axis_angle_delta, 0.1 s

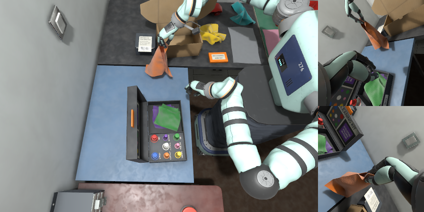R 557 -179 254, 2 -6 -100, 95 31 0, 0, tips 11 33 105, 18 38 104, 4 41 106. L 432 26 181, 7 -5 -100, -82 57 -9, 10, tips 13 -28 104, 18 -51 105, 4 -50 105. Base. Camera 601 379 870, -2 -39 -92, -100 1 2

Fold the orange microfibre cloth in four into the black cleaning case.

right position: -1.7 -0.2 2.4; rotation: 0.66 0.33 -0.68 2.2; thumb: 0.5 2.8 -1.4; index: -0.3 -1.4 -0.8; middle: 0.0 -1.0 -0.6
left position: 0.0 0.0 0.0; rotation: 0.34 -0.94 0.09 0.1; gripper: 1.1; thumb: 0.0 0.0 0.0
base: 0.0 0.0 0.0
